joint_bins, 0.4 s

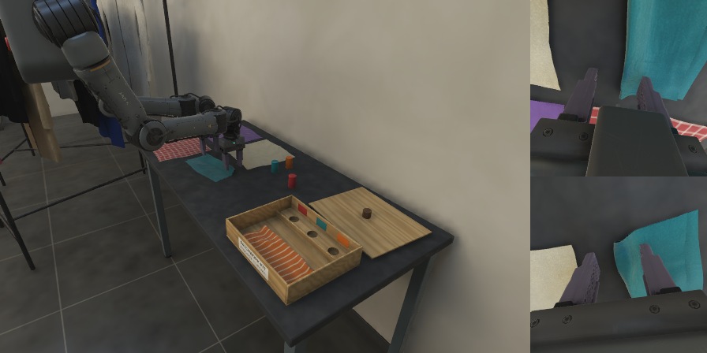R joints 18 -5 -16 70 -6 -89 -69, 514 -95 796, 0 0 -100, -100 -3 0, 52. L joints 14 -5 -19 75 3 -90 -72, 494 87 797, 0 0 -100, -100 -3 0, 52. Torso joints 513. Base. Camera -23 -1171 1402, 48 73 -48, 84 -54 1

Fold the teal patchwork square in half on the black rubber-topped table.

130 128 127 119 120 136 120 189 126 128 128 124 135 135 138 191 128 128 128 128
